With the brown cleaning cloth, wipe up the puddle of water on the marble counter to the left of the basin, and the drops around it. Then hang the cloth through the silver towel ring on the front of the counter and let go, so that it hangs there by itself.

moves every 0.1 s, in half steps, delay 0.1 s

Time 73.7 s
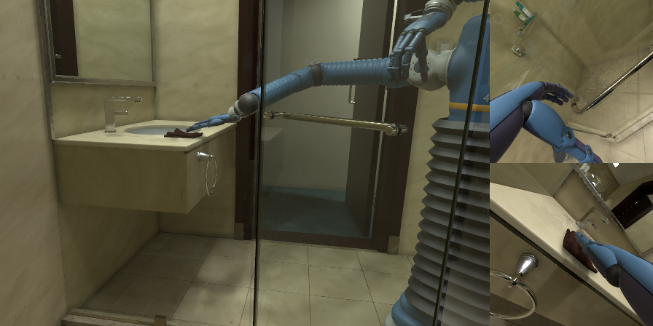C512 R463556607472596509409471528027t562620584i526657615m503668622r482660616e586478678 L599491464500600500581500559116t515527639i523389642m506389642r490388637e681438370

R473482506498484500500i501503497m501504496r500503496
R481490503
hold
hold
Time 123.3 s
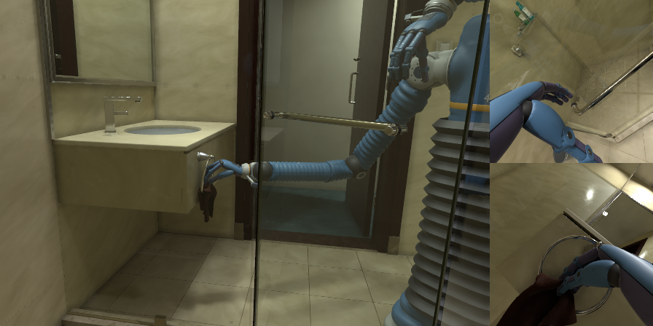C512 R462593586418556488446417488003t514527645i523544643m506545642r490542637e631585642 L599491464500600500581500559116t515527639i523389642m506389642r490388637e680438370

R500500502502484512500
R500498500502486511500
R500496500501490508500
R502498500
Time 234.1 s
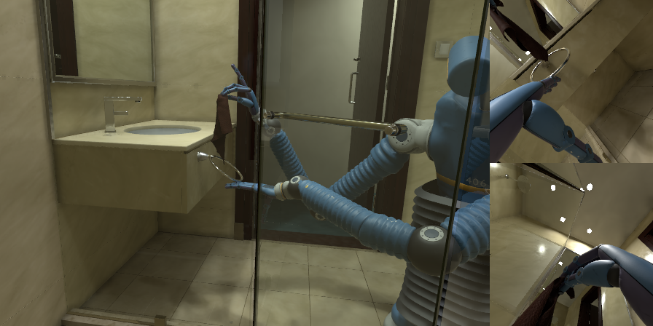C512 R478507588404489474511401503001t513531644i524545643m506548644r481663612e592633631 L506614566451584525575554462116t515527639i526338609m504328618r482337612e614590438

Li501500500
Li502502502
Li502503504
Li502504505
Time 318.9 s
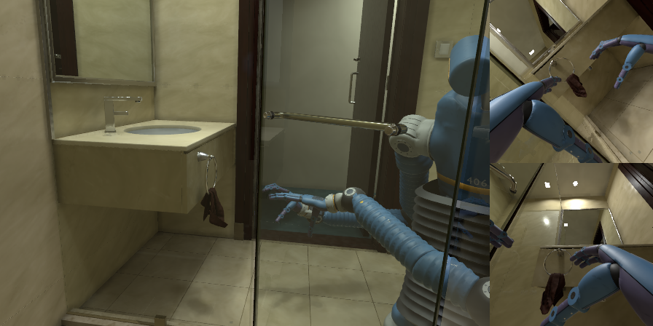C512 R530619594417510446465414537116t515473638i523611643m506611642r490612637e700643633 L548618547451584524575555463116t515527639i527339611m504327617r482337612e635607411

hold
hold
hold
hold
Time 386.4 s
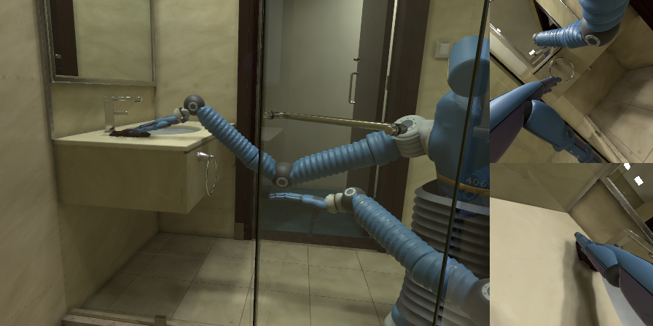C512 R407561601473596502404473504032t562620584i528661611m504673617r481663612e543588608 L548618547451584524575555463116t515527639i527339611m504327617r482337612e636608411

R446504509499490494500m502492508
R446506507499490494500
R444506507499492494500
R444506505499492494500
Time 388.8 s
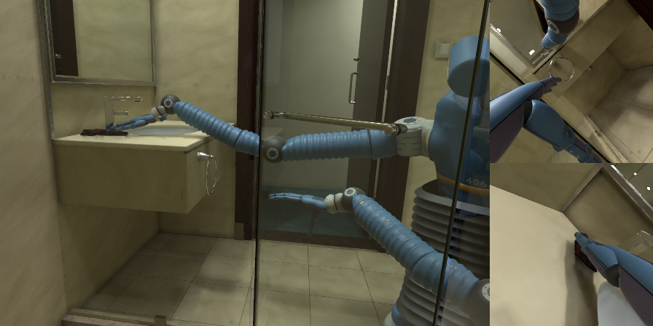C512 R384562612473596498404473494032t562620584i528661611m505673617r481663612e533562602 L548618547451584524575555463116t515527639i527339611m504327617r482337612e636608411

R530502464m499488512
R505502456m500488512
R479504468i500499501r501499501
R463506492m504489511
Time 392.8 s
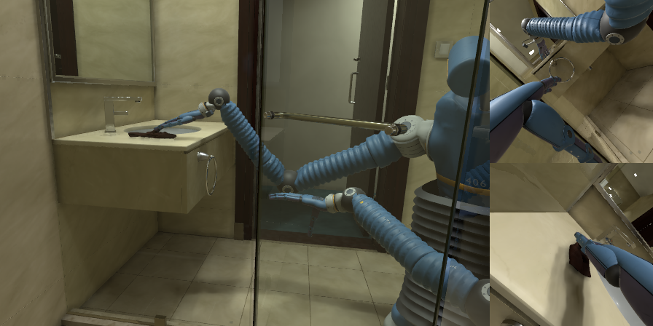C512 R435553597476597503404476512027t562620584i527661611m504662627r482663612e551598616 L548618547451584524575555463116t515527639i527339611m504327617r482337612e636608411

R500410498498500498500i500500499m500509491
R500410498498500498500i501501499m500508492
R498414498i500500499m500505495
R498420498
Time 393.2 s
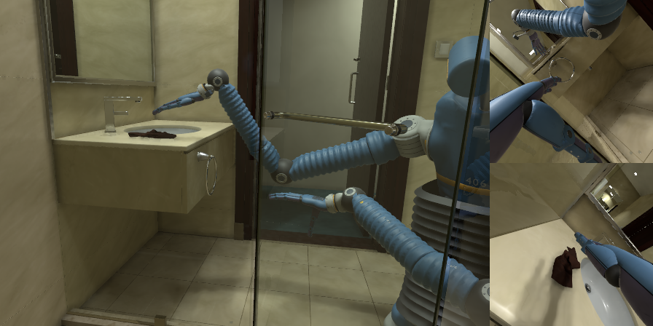C512 R435533596478598503403478512032t562620584i527662610m504671618r482663612e542581613 L548618547451584524575555463116t515527639i527339611m504327617r482337612e636608411

R500432498500500500500i500499501
R502444498
R500458498500500500500
R500478498
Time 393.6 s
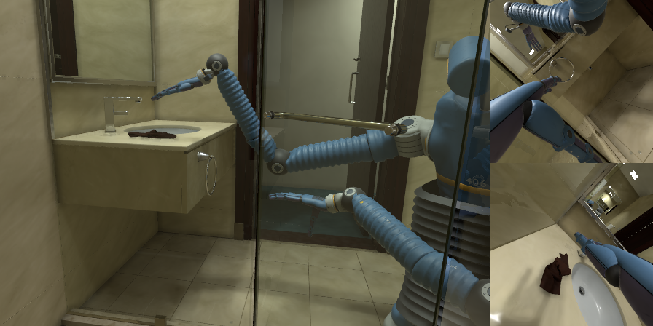C512 R434522596479598503403478512032t562620584i527661611m504672618r482663612e538572611 L548618547451584524575555463116t515527639i527339611m504327617r482337612e636608411

hold
hold
R504494499
hold
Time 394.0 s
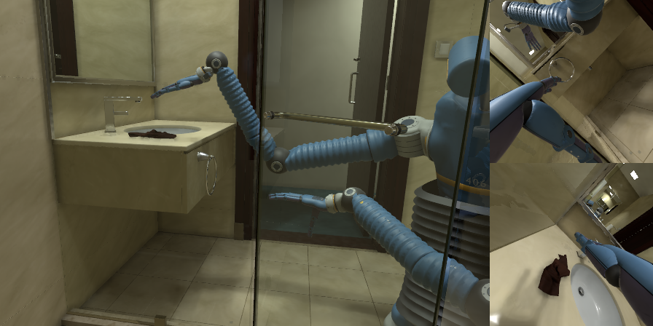C512 R434521596479598503403478512032t562620584i527661611m504672618r482663612e538572611 L548618547451584524575555463116t515527639i527339611m504327617r482337612e636608411

R504494499
hold
hold
Rt503499501i500498502
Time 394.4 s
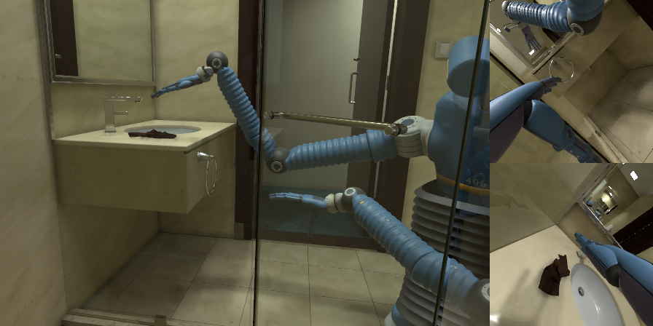C512 R434521596479598503403478512032t562620584i527661611m504672618r482663612e538572611 L548618547451584524575555463116t515527639i527339611m504327617r482337612e636608411

Rt521481510i499488511m501493506r500497503
Rt529446532i498473522m501480516r503487512
Rt506408551i497466523m502454522r505472520
Rt455386548i497463519m502454518r507457521
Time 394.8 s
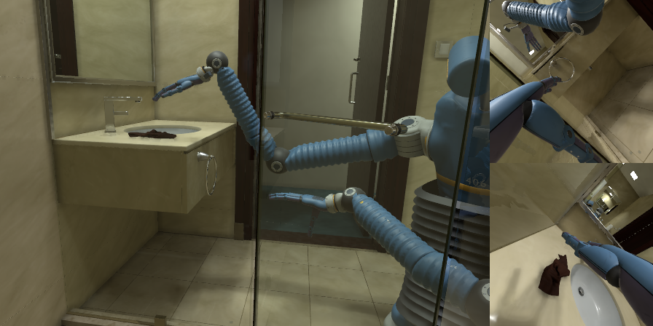C512 R434521596479598503403478512057t590570615i525635632m505649635r485649624e538572611 L548618547451584524575555463116t515527639i527339611m504327617r482337612e636608411

Rt429405524m501462507r505468513
Rt448446504r502482505
Rt477475495r501492501
Rt489492497
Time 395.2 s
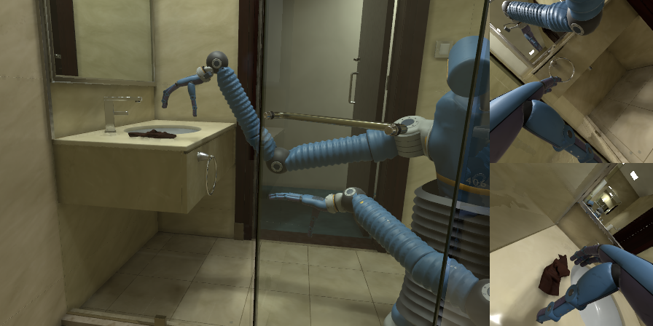C512 R435521596479598503403478512116t524479641i523612642m506612642r489616637e538572611 L548618547451584524575555463116t515527639i527339611m504327617r482337612e636608411

hold
Rr500499500
R500496500t498509502i500497500m500497500r500496500
R491502503500500498500t500513502i500493500m500494500r500493500
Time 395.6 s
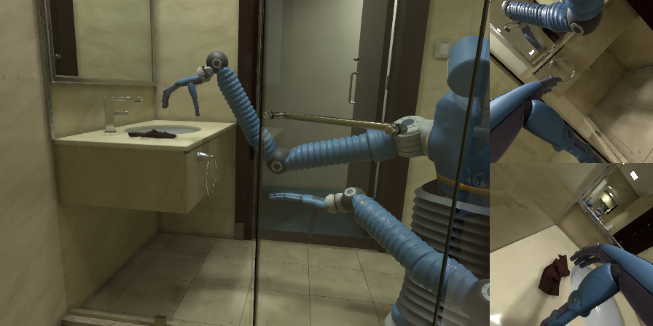C512 R434521596479598503403478512116t515475639i523611642m506611642r490611637e538572611 L548618547451584524575555463116t515527639i527339611m504327617r482337612e636608411

R485510508499500496500t500513504i500491500m500491500r500491500
R478514511499502494500t500511502i500490500m500489500r500490500
R474516510499502494500t500511501i500490500m500489500r500489500
R474516510499502496500t500512500i500489500m500489500r500489500
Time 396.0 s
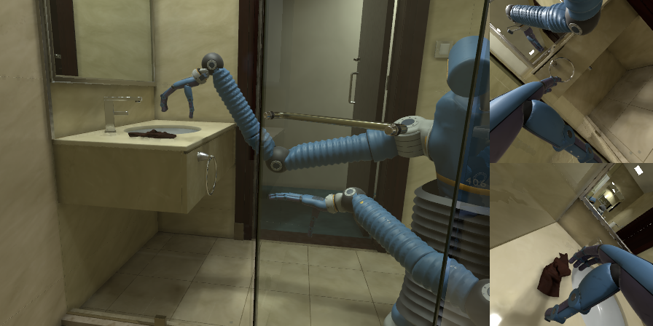C512 R430524598482598503403482513095t515490643i523600642m506600642r490601637e537571610 L548618547451584524575555463116t515527639i527339611m504327617r482337612e636608411

R474516512499502496500t500503499i500489500m500489500r500489500
R474516512499502494500t500502500i500489500m500489500r500489500
R474518510499502494500t500502500i500489500m500489500r500489500
R476522508499502496500t500499497i500489500m500489500r500489500
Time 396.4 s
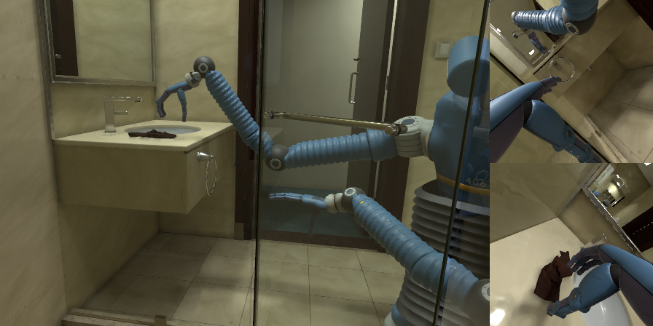C512 R424530600488599502402488515074t515495644i523584642m506584642r490584637e536568609 L548618547451584524575555463116t515527639i527339611m504327617r482337612e636608411

R480524509501500496500t500503498i500489500m500489500r500490500
R485524508501500496500t500505500i500490500m500490500r500490500
R489526506t500509502i500495500m500495500r500495500
R493530503t500510502i500496500m500497500r500496500
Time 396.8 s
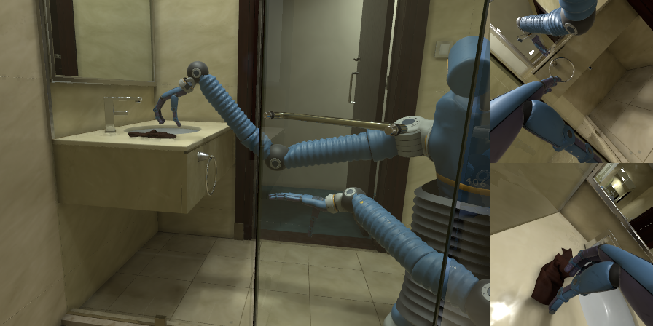C512 R420535602491600501402490515057t515500643i523572642m506572642r490573637e536568608 L548618547451584524575555463116t515527639i527339611m504327617r482337612e636608411

R496530501500500500500t500510501
R498526502t500502500
R500520502
R500514500500500498500t500501500
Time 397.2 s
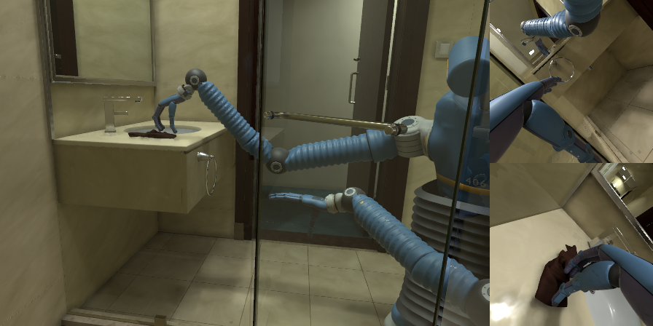C512 R419543602491600501402491515048t515507644i523570642m506570642r490571637e537573609 L548618547451584524575555463116t515527639i527339611m504327617r482337612e636608411

R500508500t500502500
R500500500500500500500t500508501i500496499m500498499r499496500
R502496500t500515502i499491498m500495499r499494500
Rt500518502i499490498m500494499r500494500
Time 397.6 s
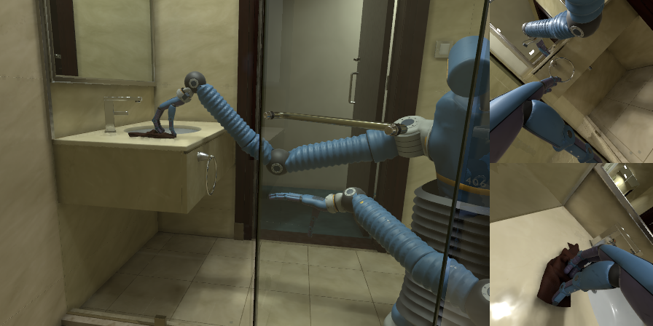C512 R418545602492600501402492515041t515512644i523567642m506569641r489569637e538573609 L548618547451584524575555463116t515527639i527339611m504327617r482337612e636608411

Rt500511501m500495500r500494500
Rt500503499i500497500m500496500r500494500
Rt500498499m500496500r500494500
R502496500t500497499i501499501r500495500
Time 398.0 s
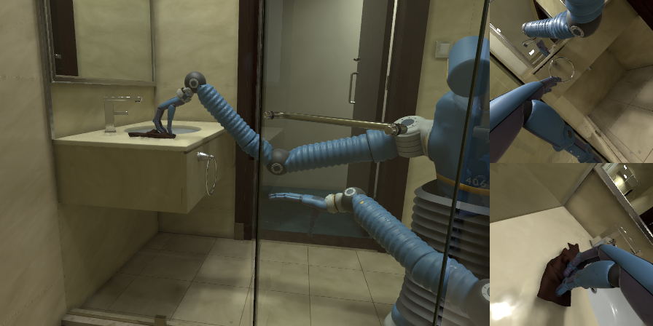C512 R418545602492600501402491515021t515525645i522559640m506563641r489561637e538573609 L548618547451584524575555463116t515527639i527339611m504327617r482337612e636608411

Ri501498501m500497501r500495500
Rt500498500
R502494500r500497500
Rm500498500r500498500
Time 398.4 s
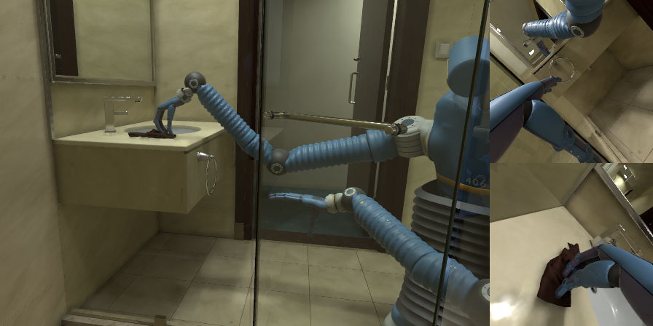C512 R418545603492600501402491515021t515522645i523557641m506560642r489555637e538573609 L548618547451584524575555463116t515527639i527339611m504327617r482337612e636608411

hold
R502496500m500499500
R502500500t500499500
hold
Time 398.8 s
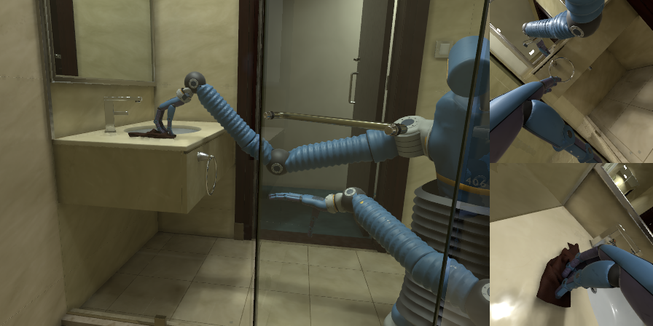C512 R418545603492600501402491515021t515522645i523557641m506558642r489553637e538573609 L548618547451584524575555463116t515527639i527339611m504327617r482337612e636608411

R504500499i500500501
R504500499
hold
Rr500499500
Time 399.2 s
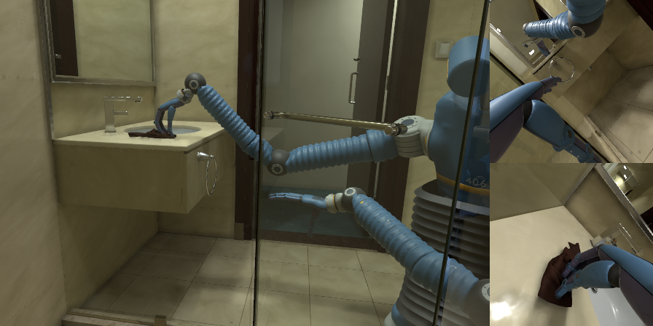C512 R418546603491600501402491515021t515521645i523557642m506558642r489553637e538574609 L548618547451584524575555463116t515527639i527339611m504327617r482337612e636608411

hold
hold
hold
R502500500
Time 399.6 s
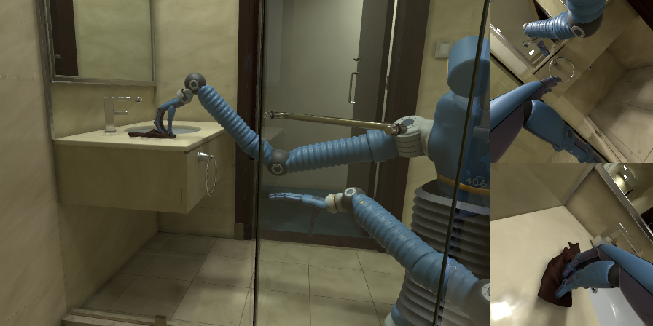C512 R418546603491600501402491515021t515521645i523557642m506558642r489552637e538574609 L548618547451584524575555463116t515527639i527339611m504327617r482337612e636608411

hold
hold
R502500498
hold
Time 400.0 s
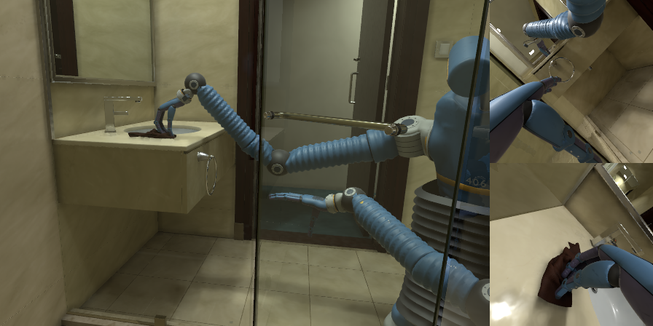C512 R418546603491600501402491515021t515521645i523557642m506558642r489552637e538574609 L548618547451584524575555463116t515527639i527339611m504327617r482337612e636608411

hold
hold
hold
R502500500t500503500i500498499m500499500
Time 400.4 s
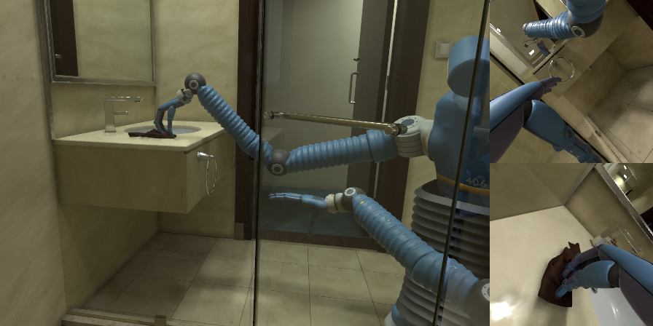C512 R418546603491600501402491515021t515521645i523557642m506558642r489552637e538574609 L548618547451584524575555463116t515527639i527339611m504327617r482337612e636608411

Rt501509500i499495498m500497499
Rt501517500i499492497m500495498
Rt501519499i498491497m500495498r500499500
R502500498t501517499i499491498m500495499r500497500
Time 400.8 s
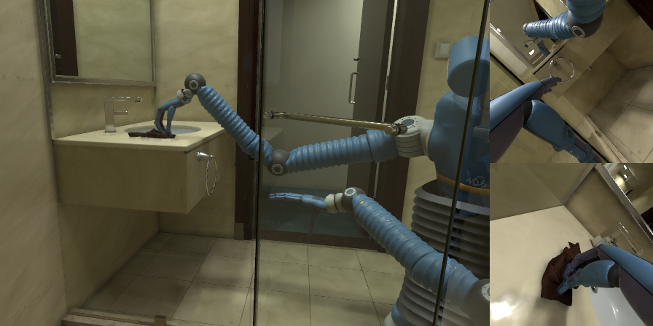C512 R418546603492600501402491515007t515531645i522552640m506554641r489552637e538574609 L548618547451584524575555463116t515527639i527339611m504327617r482337612e636608411

Rt501514499i499491498m500495500r500496500
Rt501514498i499490497m500494499r500496500
R502500500t501515499m500494499r500497500
Rt502516498i498490496m500494498r500497500
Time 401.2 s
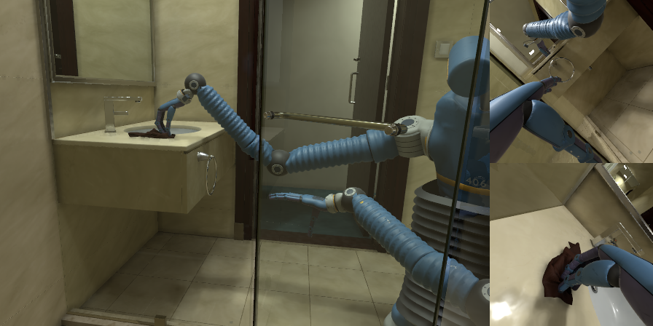C512 R418546603491600501402491515003t514533644i523551641m506552641r489548637e538574609 L548618547451584524575555463116t515527639i527339611m504327617r482337612e636608411

Ri498489496m500494498
Rr500498500
hold
Rt501518498m500494498r500499500
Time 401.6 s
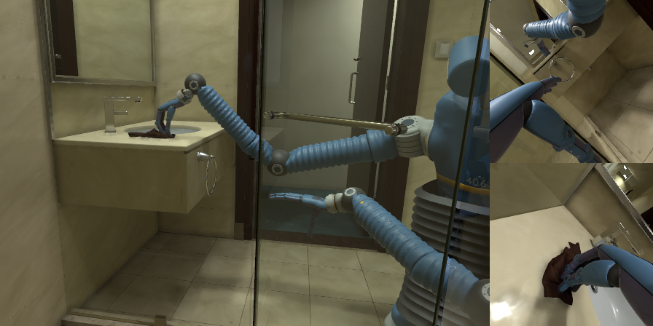C512 R418546603491600501402491515003t515532644i523550641m506550641r489545638e538574609 L548618547451584524575555463116t515527639i527339611m504327617r482337612e636608411

R502494500
R502486498i498489496r500499500
R502476498
R504458499
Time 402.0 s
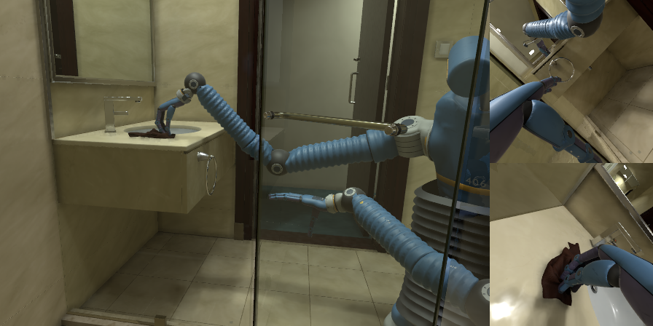C512 R418545603492600501402492515003t514532644i523549642m507550642r489544638e538574609 L548618547451584524575555463116t515527639i527339611m504327617r482337612e636608411

R506440501500500502500t502519498i497489496m499494497r500499500
R508434499502500512500
R512436498502498523500
R516442499503496529500
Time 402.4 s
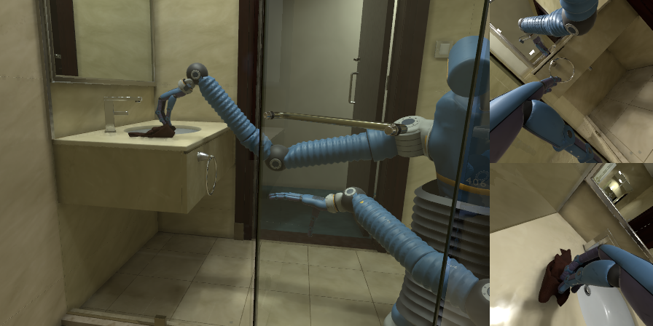C512 R419534603486599502402486515002t514532644i523549642m506550642r489543638e536569608 L548618547451584524575555463116t515527639i527339611m504327617r482337612e636608411

R518444499505496533500
R518448499505498533500m500493497
R516454499503498529500
R512460500502498523500
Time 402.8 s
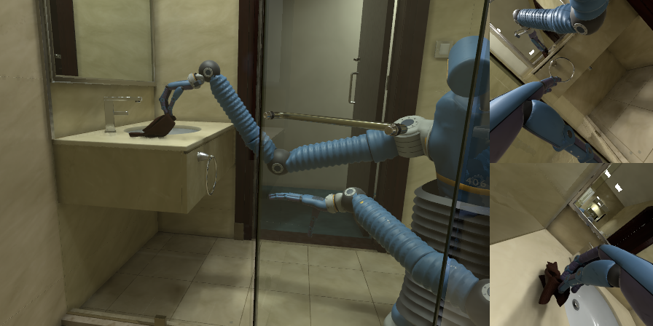C512 R421523603463593505408463512002t514532644i523549643m506550642r489543638e539574612 L548618547451584524575555463116t515527639i527339611m504327617r482337612e636608411

R510468500501498518500
R506480499500500510500
Rt502519498i498488495
Rr500499500
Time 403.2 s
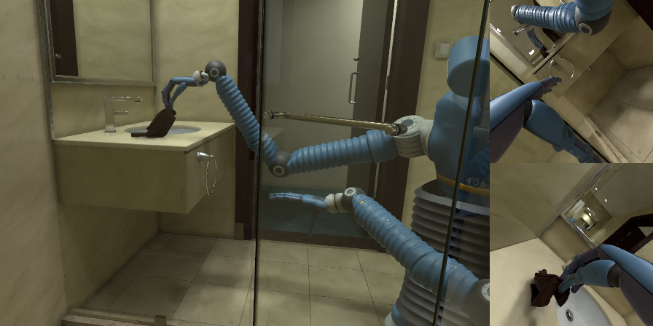C512 R421518602454588505412453511002t514532644i523549643m506550642r489543638e541577614 L548618547451584524575555463116t515527639i527339611m504327617r482337612e636608411

R504496501
hold
hold
hold
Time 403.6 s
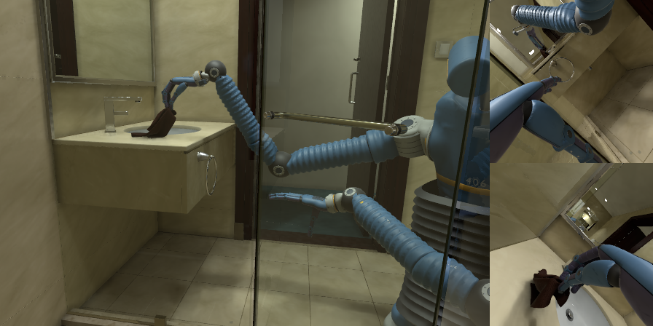C512 R421518603454588505412453511002t514532644i524548643m506550642r489542637e541577614 L548618547451584524575555463116t515527639i527339611m504327617r482337612e636608411

hold
hold
hold
hold
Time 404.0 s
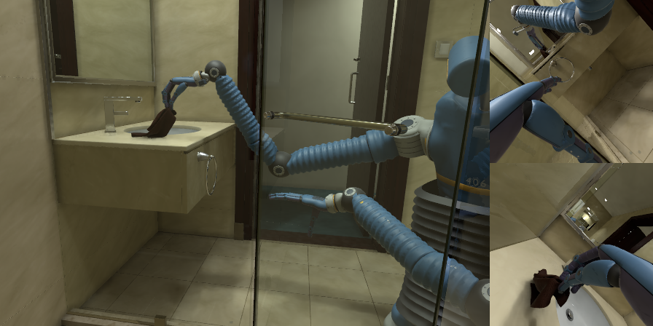C512 R421518603454588505412453511002t514532644i524548643m506550642r489542637e541577614 L548618547451584524575555463116t515527639i527339611m504327617r482337612e636608411

Rt503519498r501504500
hold
Rr501504500
Rr501508504
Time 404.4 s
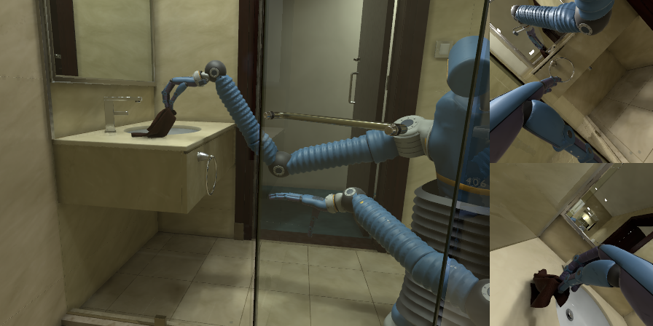C512 R421518603454588505412453511002t514532644i524548643m506549642r490546637e541577614 L548618547451584524575555463116t515527639i527339611m504327617r482337612e636608411

Rr500508504
Rr499508503
Rr499509503
Rr499509503
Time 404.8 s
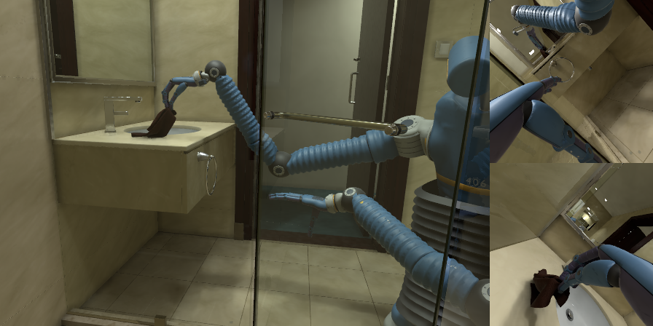C512 R421518603454588505412453511002t514532644i524548643m506549642r490555641e541577614 L548618547451584524575555463116t515527639i527339611m504327617r482337612e636608411

Rr499509503
Rr499509502
Rr499509502
Rr500509502
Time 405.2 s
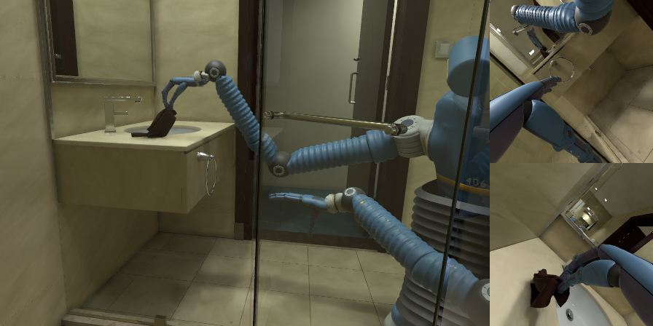C512 R421518603454588505412453511002t514532644i524548643m506549642r489567645e541577614 L548618547451584524575555463116t515527639i527339611m504327617r482337612e636608411

R504490499502500502500r500509501
R510474500501498508500r500509501
R516456503501496516500r499509501
R524432504502496525500r499509501
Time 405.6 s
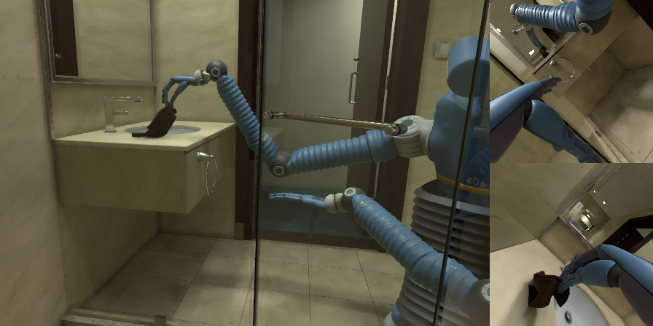C512 R422515603450587505414450510002t515532644i524548643m506549642r489579647e541577615 L548618547451584524575555463116t515527639i527339611m504327617r482337612e636608411

R528418505501496529500r499509500
R532408505503494533500r500510500
R534404506502494535500r500510500
R537408506502494537500r499510499
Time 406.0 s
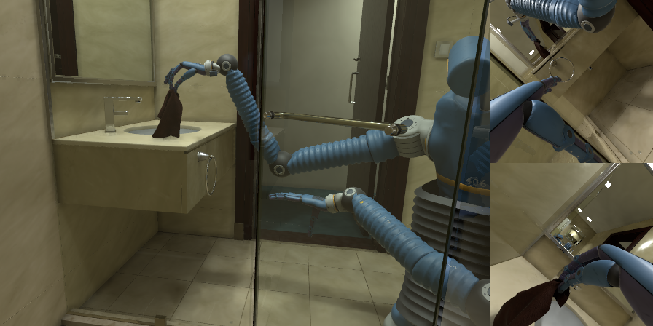C512 R427498604432574505427432506002t515532644i524549643m506549642r488591648e542577617 L548618547451584524575555463116t515527639i527339611m504327617r482337612e636608411

R541414509502494537500r499510499
R547426512502494537500r499510499
R556434515502494535500r499510498
R572446518501494531500r499510498
